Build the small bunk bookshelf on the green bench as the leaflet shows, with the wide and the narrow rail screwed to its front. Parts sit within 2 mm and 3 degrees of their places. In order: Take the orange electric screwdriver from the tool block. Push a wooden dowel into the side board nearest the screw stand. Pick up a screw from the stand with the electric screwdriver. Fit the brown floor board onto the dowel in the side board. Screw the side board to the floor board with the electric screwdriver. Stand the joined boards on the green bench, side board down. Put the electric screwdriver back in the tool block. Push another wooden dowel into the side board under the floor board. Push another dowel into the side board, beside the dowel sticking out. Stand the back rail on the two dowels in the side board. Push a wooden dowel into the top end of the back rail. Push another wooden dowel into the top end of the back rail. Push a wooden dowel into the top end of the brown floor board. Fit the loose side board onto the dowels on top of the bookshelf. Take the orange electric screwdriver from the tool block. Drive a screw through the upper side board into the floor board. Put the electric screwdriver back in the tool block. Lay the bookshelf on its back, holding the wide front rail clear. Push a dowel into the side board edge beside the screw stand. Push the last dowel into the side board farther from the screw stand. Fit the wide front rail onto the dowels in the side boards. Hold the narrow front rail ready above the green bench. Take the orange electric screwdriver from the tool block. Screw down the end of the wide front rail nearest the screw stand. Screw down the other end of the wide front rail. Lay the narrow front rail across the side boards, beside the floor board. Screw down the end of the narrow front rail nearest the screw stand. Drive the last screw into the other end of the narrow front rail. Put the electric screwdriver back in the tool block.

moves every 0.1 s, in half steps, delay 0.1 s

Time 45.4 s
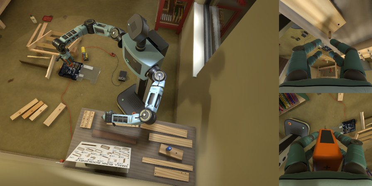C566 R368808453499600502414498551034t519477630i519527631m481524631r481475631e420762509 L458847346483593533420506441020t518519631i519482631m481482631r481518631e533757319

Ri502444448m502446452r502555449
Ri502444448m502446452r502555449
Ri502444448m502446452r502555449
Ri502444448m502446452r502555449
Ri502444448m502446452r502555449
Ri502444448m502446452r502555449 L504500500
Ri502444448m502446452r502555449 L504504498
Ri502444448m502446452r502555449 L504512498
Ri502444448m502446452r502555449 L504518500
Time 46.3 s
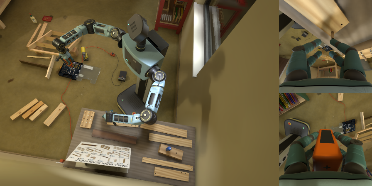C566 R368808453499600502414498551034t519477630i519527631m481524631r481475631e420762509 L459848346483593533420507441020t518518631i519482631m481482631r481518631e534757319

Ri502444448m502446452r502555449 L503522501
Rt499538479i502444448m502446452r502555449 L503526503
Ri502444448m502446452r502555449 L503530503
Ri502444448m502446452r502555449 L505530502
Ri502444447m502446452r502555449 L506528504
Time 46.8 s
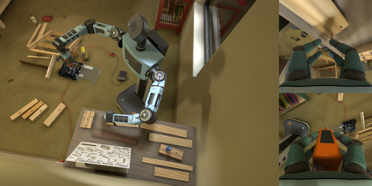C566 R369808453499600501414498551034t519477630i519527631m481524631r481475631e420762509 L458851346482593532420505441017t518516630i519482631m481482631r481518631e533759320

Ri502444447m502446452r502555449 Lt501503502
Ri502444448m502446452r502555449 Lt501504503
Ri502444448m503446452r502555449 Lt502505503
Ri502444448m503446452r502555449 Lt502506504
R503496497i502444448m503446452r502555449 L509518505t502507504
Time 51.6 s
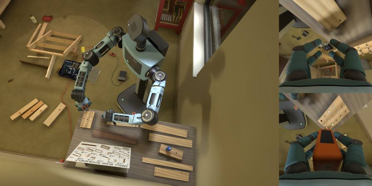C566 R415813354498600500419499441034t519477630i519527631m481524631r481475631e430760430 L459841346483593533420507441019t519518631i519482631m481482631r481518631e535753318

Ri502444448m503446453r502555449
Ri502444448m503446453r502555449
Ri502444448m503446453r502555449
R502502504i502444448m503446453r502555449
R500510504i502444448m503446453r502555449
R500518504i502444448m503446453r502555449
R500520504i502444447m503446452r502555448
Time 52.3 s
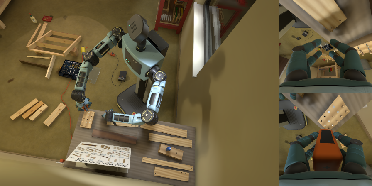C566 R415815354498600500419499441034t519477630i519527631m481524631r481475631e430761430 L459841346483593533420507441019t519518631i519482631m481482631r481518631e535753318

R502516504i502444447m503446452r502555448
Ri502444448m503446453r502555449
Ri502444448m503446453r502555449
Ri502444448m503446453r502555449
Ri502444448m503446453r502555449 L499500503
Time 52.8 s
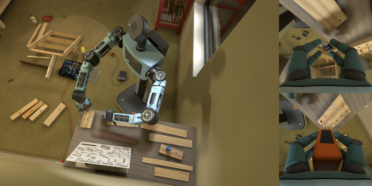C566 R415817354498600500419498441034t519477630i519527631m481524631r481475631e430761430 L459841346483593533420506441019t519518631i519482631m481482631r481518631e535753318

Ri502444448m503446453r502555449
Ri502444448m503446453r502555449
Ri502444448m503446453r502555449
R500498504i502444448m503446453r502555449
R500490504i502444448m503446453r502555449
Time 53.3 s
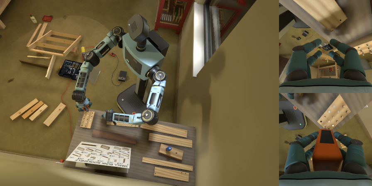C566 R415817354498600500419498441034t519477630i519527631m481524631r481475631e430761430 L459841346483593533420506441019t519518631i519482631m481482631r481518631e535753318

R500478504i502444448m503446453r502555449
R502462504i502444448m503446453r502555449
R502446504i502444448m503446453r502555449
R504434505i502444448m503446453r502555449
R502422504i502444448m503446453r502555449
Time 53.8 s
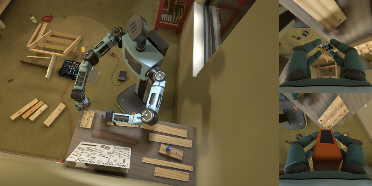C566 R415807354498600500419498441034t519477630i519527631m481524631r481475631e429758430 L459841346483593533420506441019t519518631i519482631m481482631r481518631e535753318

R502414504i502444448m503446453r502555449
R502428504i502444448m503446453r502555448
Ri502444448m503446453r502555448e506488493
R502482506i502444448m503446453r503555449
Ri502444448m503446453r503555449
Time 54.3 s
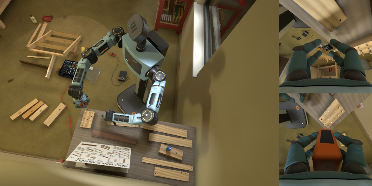C566 R415797354498600500419499441034t519477630i519527631m481524631r481475631e429753430 L459841346483593533420507441019t519518631i519482631m481482631r481518631e535753318

Ri502444448m503446453r503555448
Ri502444448m503446453r503555448
Ri502444448m503446453r503555448 L503498501500502500500t500508500i500491500m500492500r500509500
Ri502444448m503446453r503555448 L509498494497512503500t500520500i500480500m500480500r500520500
Ri502444448m503446453r503555448 L514498486492522507500t500528500i500471500m500471500r500529500
Ri502444448m503446453r503555448 L520500479489534509500
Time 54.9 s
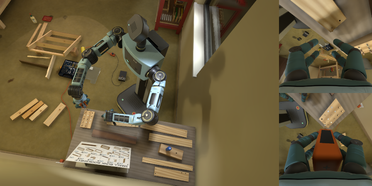C566 R415797354498600500419499441034t519477630i519527631m481524631r481475631e429754429 L460841345483593533416504445055t519537632i519465631m481466632r481535632e536753318

Ri502444448m503446453r503555448 L522500474487540510500
Ri502444448m503446453r503555448 L524500473485544510500
Ri502444448m503446453r503555448 L524498473485544510500i500498500
Ri502444448m503446453r503555448 L524498473487544510500
Ri502444448m503446453r503555448 L523498471487544510500
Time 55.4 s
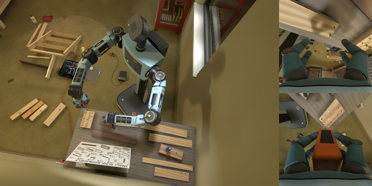C566 R415797354498600500419499441034t519477630i519527631m481524631r481475631e429754429 L465841338486595528404493474079t519548631i519452631m481452631r481548631e540752317

Ri502444448m503446453r503555448 L525500471487544510500
Ri502444448m503446453r503555448 L525500471486546508500
Ri502444448m503446453r503555448 L525498471486546508500
Ri502444448m503446453r503555448 L523498471486546508500
Ri502444448m503446453r503555448 L524498473488546507500
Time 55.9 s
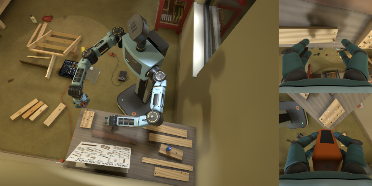C566 R415797354498600500419499441034t519477630i519527631m481524631r481475631e429754429 L470841331488596523401486509079t519548631i519452631m481452631r481548631e544752317

Ri502444448m503446453r503555448 L524498473488546507500
Ri503444448m503446453r503555448 L524498473488546507500
Ri503444448m503446453r503555448 L523498471487546505500
Ri503444448m503446453r503555448 L525500471487546505500
Ri503444448m503446453r503555448 L523500471489546505500e508490499
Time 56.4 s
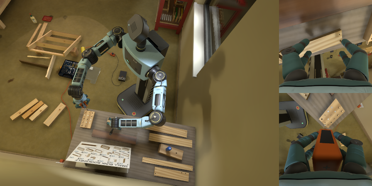C566 R415797354498600500419499441034t519477630i519527631m481524631r481475631e429754429 L475841324491598519411483543079t519548631i519452631m481452631r481548631e548752316

Ri503444448m503446453r503555448 L525500472489546505500
Ri503444448m503446453r503555448 L524498473489546505500
Ri503444448m503446453r503555448 L524498473488546503500
Ri503444448m503446453r503555448 L525498472488546503500
Ri503444448m503446453r503555448 L525498471490546502500
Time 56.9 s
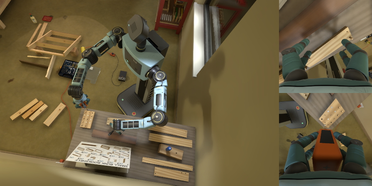C566 R415797354498600500419499441034t519477630i519527631m481524631r481475631e429754429 L480842317493599513435486575079t519548631i519452631m481452631r481548631e551750316

Ri503444448m503446453r503555448 L525498471490546502500
Ri503444448m503446453r503555448 L523500471490548502500
Ri503444448m503446453r503555448 L524500473490548502500
Ri503444448m503446453r503555448 L524500473491546499500
Ri503444448m503446453r503555448 L524498473491546499500
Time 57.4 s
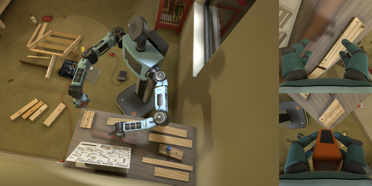C566 R415797354498600500419499441034t519477630i519527631m481524631r481475631e429754429 L485842311495600509462490592079t519548631i519452631m481452631r481548631e554750316

Ri503444448m503446453r503555448 L525498471491546499500
Ri503444448m503446453r503555448 L525498471491548499500
Ri503444448m503446453r503555448 L523498471491548499500
Ri503444448m503446453r503555448 L524500473491548499500
Ri503444448m503446453r503555448 L524504473492546497500
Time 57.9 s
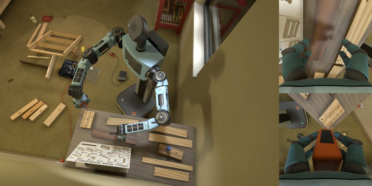C566 R415797354498600500419499441034t519477630i519527631m481524631r481475631e429754429 L490842303498600503500497600079t519548631i519452631m481452631r481548631e557750316

Ri503444448m503446453r503555448 L523516476492542497500e498500501
Ri503444448m503446453r503555448 L515540483495530498500e480510499
Ri503444448m503446453r503555448 L508556493
Ri503444448m503446453r503555448 L504544498
Ri503444448m503446453r503555448 L501520502498502501500
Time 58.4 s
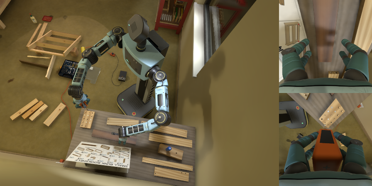C566 R415797354498600500419499441034t519477630i519527631m481524631r481475631e429754429 L493850300500600501517499599079t519548631i519452631m481452631r481548631e555752316

Ri503444448m503446453r503555448
Ri503444448m503446453r503555448 L502498504
Ri503444448m503446453r503555448
Ri503444448m503446453r503555448
Ri503444448m503446453r503555448 L502512504
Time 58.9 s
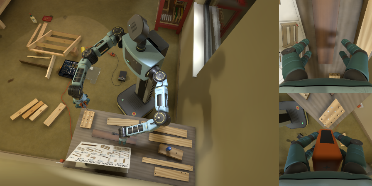C566 R415797354498600500419499441034t519477630i519527631m481524631r481475631e429754429 L493851300500600500517500599079t519548631i519452631m481452631r481548631e555753316

Ri503444448m503446453r503555448 L502528504499498498500
Ri503444448m503446453r503555448 L502540506
Ri503444448m503446453r503555448 L502540504
Ri503444448m503446453r503555448 L502538504
Ri503444448m503446453r503555448 L502534504
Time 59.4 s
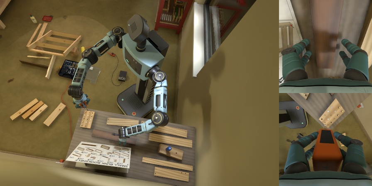C566 R415797354498600500419499441034t519477630i519527631m481524631r481475631e429754429 L493858300501600500516500599079t519548631i519452631m481452631r481548631e551756317

Ri503444448m503446453r503555448 L502524504
Ri503444448m503446453r503555448 L502512504
Ri503444448m503446453r503555448
Ri503444448m503446453r503555448
Ri503444448m503446453r503555448
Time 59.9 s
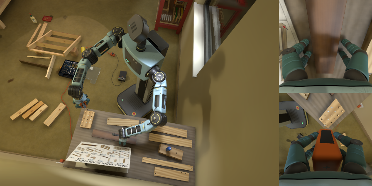C566 R415797354498600500419499441034t519477630i519527631m481524631r481475631e429754429 L493862300500600500516500599079t519548631i519452631m481452631r481548631e550758317

Ri503444448m503446453r503555448
Ri503444448m503446453r503555448 Lt500496500i500505500m500505500r500495500
Ri503444448m503446453r503555448
Ri503444448m503446453r503555448 Lt500496500i500505500m500505500r500495500
Ri503444448m503446453r503555448 Lt500496500i500505500m500505500r500495500
Ri503444447m503446453r503555447 Lt500496500i500505500m500505500r500495500
Ri503444447m503446453r503555447 Lt500496500i500505500m500505500r500495500
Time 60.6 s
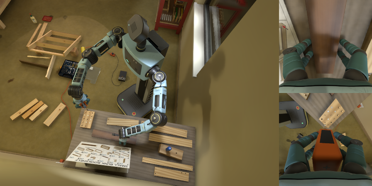C566 R415797354498600500419499441034t519477630i519527631m481524631r481475631e429754429 L493862300500600500516500599066t519541631i519459631m481459631r481541631e550758317

Ri503444448m503446453r503555448 Lt500495500i500505500m500505500r500495500
Ri503444448m503446453r503555448 Lt500495500i500505500m500499500r500495500
Ri503444448m503446453r503555448 Lt500498500m500504500r500496500
Ri503444447m503446453r503555447 Lt500479496i500533492m500534492r500467492
Ri503444447m503446453r503555447 Lt500462486i500555474m500556473r500446474
Ri503444448m503446453r503555448 Lt500454479i500563459m500563459r500437459
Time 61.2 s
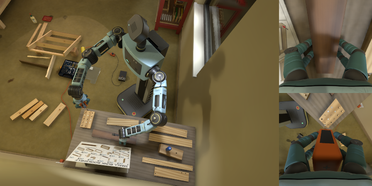C566 R415797354498600500419499441034t519477630i519527631m481524631r481475631e429754429 L493862300500600500516500599056t519536631i519463631m481463631r481536631e550758317

Ri503444448m503446453r503555448
Ri503444448m503446453r503555448
Ri503444448m503446453r503555447
Ri503444448m503446453r503555447
Ri503444447m503446453r503555447
Ri503444448m503446453r503555448
Ri503444448m503446453r503555448
Ri503444448m503446453r503555447
Ri503444448m503446453r503555447
Ri503444448m503446453r503555447 L499496503
Ri503444448m503446453r503555447
Ri503444448m503446453r503555447
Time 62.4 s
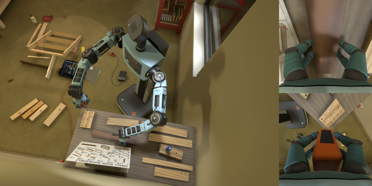C566 R415797354498600500419499441034t519477630i519527631m481524631r481475631e429754429 L493862300501600500516500599056t519535630i519463631m481463631r481535631e550758317

Ri503444448m503446453r503555447
Ri503444448m503446453r503555447
Ri503444448m503446453r503555447
Ri503444448m503446453r503555447 L502494504
Ri503444448m503446453r503555447 L502474504
Ri503444448m503446453r503555447 L502444504
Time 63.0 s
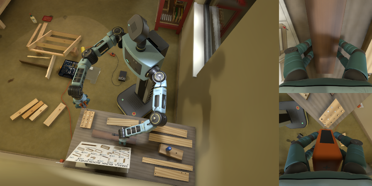C566 R415797354498600500419499441034t519477630i519527631m481524631r481475631e429754430 L493861300501600500516500599056t519535630i519463631m481463631r481535631e550757317

Ri503444448m503446453r503555447 L491422504499498509500
Ri503444448m503446453r503554447 L477414507500496522500
Ri503444448m503446453r503554447 L466428512501496534500
Ri503444448m503446453r503554447 L466448516500494543500
Ri503444448m503446453r503555447 L467464520502494547500
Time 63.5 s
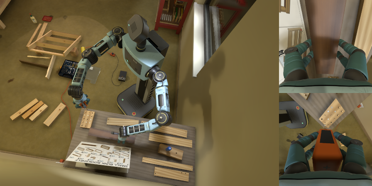C566 R415797354498600500419499441034t519477630i519527631m481524631r481475631e429754430 L488846301485599500514503599056t519535630i519463631m481463631r481535631e560752317

Ri503444448m503446453r503555447 L470472521501494549500
Ri503444448m503446453r503554447 L471472525501496551500
Ri503444448m503446453r503555447 L473472530501498551500
Ri503444448m503446453r503554447 L473470535503498550500
Ri503444448m503446453r503554447 L474472537503498550500
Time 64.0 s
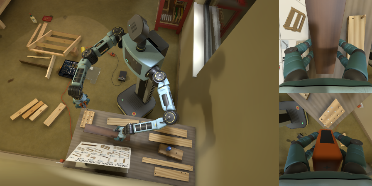C566 R415797354498600500419499441034t519477630i519527631m481524631r481475631e429754430 L481841306452588500509505599056t519535630i519463631m481463631r481535631e572752319

Ri503444448m503446453r503554447 L475470538503498550500
Ri503444448m503446453r503554447 L476470542503498550500
Ri503444448m503446453r503554447 L475468545503500550500
Ri503444448m503446453r503554447 L474470547503500550500e507502501
Ri503444448m503446453r503554447 L471470551503500550500e496504500
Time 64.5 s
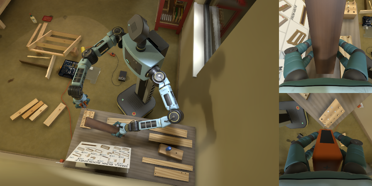C566 R415797354498600500419499441034t519477630i519527631m481524631r481475631e429754429 L474834314424565501506505600056t519535630i519463631m481463631r481535631e578753322

Ri503444448m503446453r503554447 L470468553505500550500e490510497
Ri503444448m503446453r503554447 L469468558507502549500
Ri503444448m503446453r503554447 L468468560507504549500
Ri503444448m503446453r503554447 L468468558507504549500
Ri503444448m503446453r503554447 L466468559507504549500
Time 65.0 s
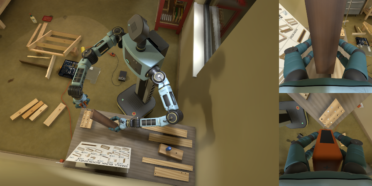C566 R415797354498600500419499441034t519477630i519527631m481524631r481475631e429754429 L467827325406533504506503600056t519535630i519463631m481463631r481535631e575757321

Ri503444448m503446453r503554447 L463468558506504547500
Ri503444448m503446453r503554447 L462470561506504547500
Ri503444448m503446453r503554447 L468492550505502539500
Ri503444448m503446453r503554447 L478518537505502528500
Ri503444448m503446453r503554447 L489528522502500516500
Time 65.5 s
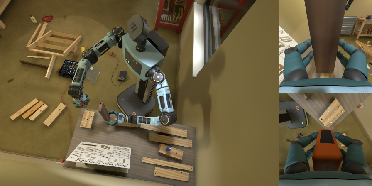C566 R415797354498600500419499441034t519477630i519527631m481524631r481475631e429754429 L460824335400503507507500600056t519535630i519463631m481463631r481535631e565766320

Ri503444448m503446453r503554447
Ri503444448m503446453r503554447
Ri503444448m503446453r503554447 L500500504
Ri503444448m503446453r503554447
Ri503444448m503446453r503554447
Ri503444448m503446453r503554447 L501500502
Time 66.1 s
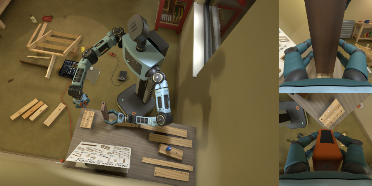C566 R415797354498600500419499441034t519477630i519527631m481524631r481475631e429754429 L459826336400500507507500600056t519535630i519463631m481463631r481535631e562768321

Ri503444448m503446453r503554447 L499506503499500498500
Ri503444448m503446453r503554447 L500514504500500496500
Ri503444448m503446453r503554447 L500516504
Ri503444448m503446453r503554447 L500514504
Ri503444448m503446453r503554447 L500508504
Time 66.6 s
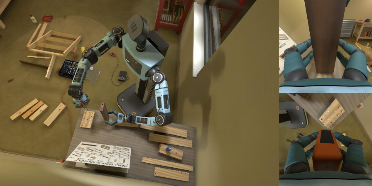C566 R415797354498600500419499441034t519477630i519527631m481524631r481475631e429754429 L459829336400502507507499600056t519535630i519463631m481463631r481535631e561770321

Ri503444448m503446453r503554447
Ri503444448m503446453r503554447 L502500504
Ri503444448m504446453r503554447
Ri503444448m504446453r503554447
Ri503444448m504446453r503554447
Ri503444448m504446453r503554447 L501504502t500456481i500563458m500563458r500439459
Ri503444448m504446453r503554448 L502514504
Ri503444448m504446453r503554448 L502522504
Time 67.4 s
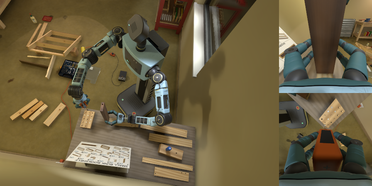C566 R415797354498600500419499441034t519477630i519527631m481524631r481475631e429754429 L459830337400501507507500600056t519535630i519463631m481463631r481535631e561770321

Ri503444448m504446453r503555447 L502526504500498500500
Ri503444448m504446453r503555447 L499530503
Ri503444448m504446453r503554447 L501534502e476516505
Ri503444448m504446453r503555447 L501530502
Ri503444448m504446453r503554448
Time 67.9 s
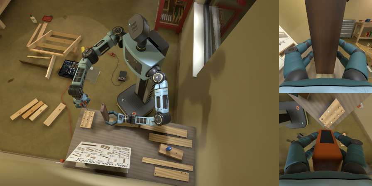C566 R416797355498600500419498441034t519477630i519527631m481524631r481475631e429753429 L459834337400500507507500600056t519535630i519463631m481463631r481535631e557773322

Ri503444448m504446453r503554447
Ri503444448m504446453r503555447 L501520502
Ri503444448m504446453r503555448
Ri503444448m504446453r503554448
Ri503444448m504446453r503555447 L501512502
Ri503444448m504446453r503555447 L501484502
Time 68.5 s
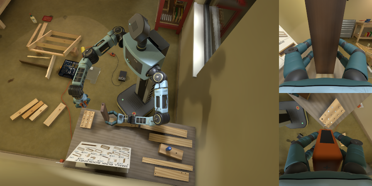C566 R416797355498600500419498441034t519477630i519527631m481524631r481475631e429753429 L459834337400500507507500600056t520535630i519463631m481463631r481535631e557773322

Ri503444448m504446453r503555448 L503452501501502497500
Ri503444448m504446453r503555447 L501414497502504506500
Ri503444448m504446453r503555447 L504384494502506514500
Ri503444448m504446453r503555447 L508372493503506518500
Ri503444448m504446453r503555448 L509372490505508522500
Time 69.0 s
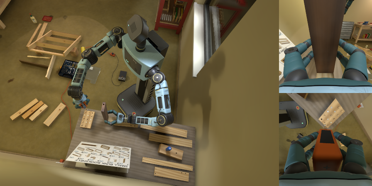C566 R415797354498600500419499441034t519477630i519527631m481524631r481475631e429754430 L459815335401494509510498600056t519535630i519463631m481463631r481535631e566764320

Ri503444448m504446453r503555448 L507376484505510524500
Ri503444448m504446453r503555447 L505378481507512527500
Ri503444448m504446453r503555447 L507380480507512527500
Ri503444448m504446453r503555448 L508380482508512529500e517470500
Ri503444448m504446453r503555448 L509380479509512533500
